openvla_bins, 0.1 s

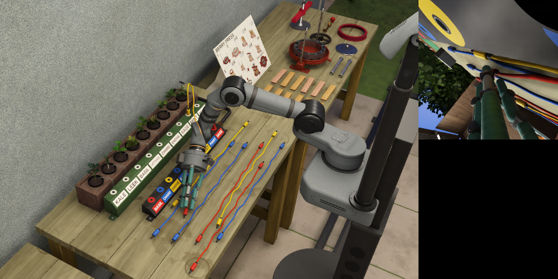R -83 239 1837, -17 93 -33, 6 34 94, 28. Base. Camera 1417, 3 -75 -66

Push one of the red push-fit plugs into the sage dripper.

127 131 129 128 128 128 55 128 128 128
